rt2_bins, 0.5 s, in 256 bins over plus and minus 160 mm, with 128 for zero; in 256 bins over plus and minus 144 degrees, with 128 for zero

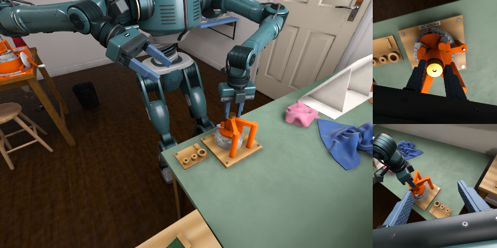R 428 -244 368, 61 57 -55, 68 -73 0, 80. L 477 -8 150, 0 0 -100, 45 90 0, 33. Base. Camera 852 -420 570, -66 38 -65, 52 85 -3

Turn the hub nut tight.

0 128 128 128 128 128 128 70 128 128 127 128 128 181 179 128 128 128
